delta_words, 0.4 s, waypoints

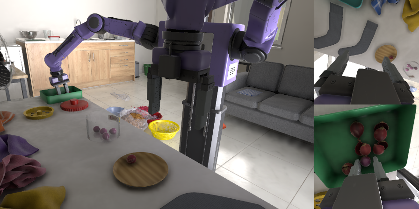R -541 421 1234, 14 98 13, 72 -19 67, 36. L 44 160 386, 0 100 0, -81 0 59, 94. Base. Camera 1234, 2 35 94, 100 -5 0

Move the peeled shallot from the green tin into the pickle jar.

R right 0 close 4 L left 1 B500500500
